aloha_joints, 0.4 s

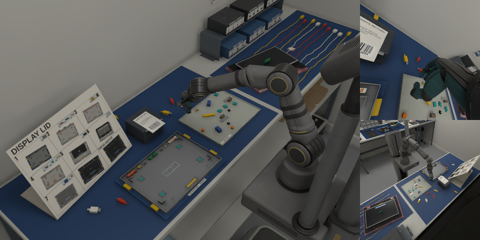R joints 6 24 20 98 -51 42 75, 566 33 105, -1 0 -100, 86 -51 -1, 10, tips 15 24 90, 15 56 91, 6 37 62. Torso joints 536. Base. Camera -200 967 1169, 48 -56 -68, -76 -65 0
[0.100, 0.422, 0.344, 1.706, -0.893, 0.724, 1.316, 0.13, 0.015, 0.024, 0.090, 0.015, 0.056, 0.091, 0.006, 0.037, 0.062, 0.536, 0.000, 0.000, 0.000]

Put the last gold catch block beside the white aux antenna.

[0.794, 0.583, 0.879, 1.679, -0.531, 0.480, 0.055, 0.13, 0.015, 0.023, 0.090, 0.015, 0.056, 0.091, 0.006, 0.037, 0.062, 0.536, 0.000, 0.000, 0.000]
